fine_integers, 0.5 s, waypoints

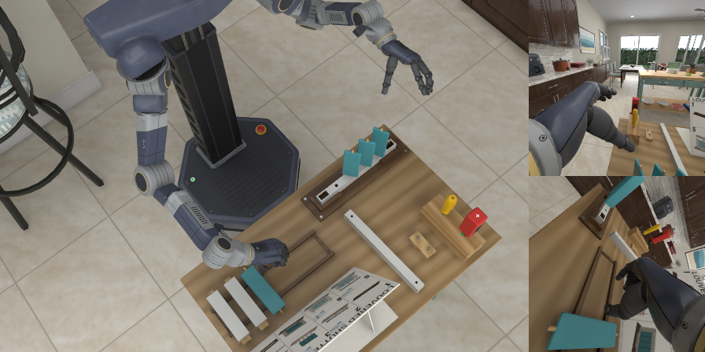R 577 -211 87, 31 6 -95, 15 98 11, 36, tips 15 12 124, 15 82 126, 6 43 75, -10 40 66, -21 39 59. L 499 322 363, 63 -46 -63, -77 -45 -44, 96, tips 15 12 123, 21 -106 124, 4 -106 125, -13 -107 122, -28 -104 102. Base. Camera 1029 -437 1779, -37 20 -91, 62 78 -8
57744,-21128,8660,2311,28216,1257,3607,1491,1163,12447,1511,8193,12566,635,4347,7475,-1013,3999,6622,-2130,3939,5920,49941,32206,36255,23016,-16371,13473,9600,1505,1202,12308,2111,-10568,12423,399,-10622,12529,-1255,-10688,12155,-2815,-10439,10221,0,0,0

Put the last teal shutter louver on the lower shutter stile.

59154,-28208,6113,-359,25955,179,3578,1488,1121,12453,1505,8211,12566,637,4351,7412,-1026,4053,6551,-2134,3945,5866,49933,32170,36275,23020,-16372,13467,9600,1501,1195,12310,2112,-10562,12425,399,-10616,12531,-1257,-10692,12153,-2816,-10435,10223,-7,0,0
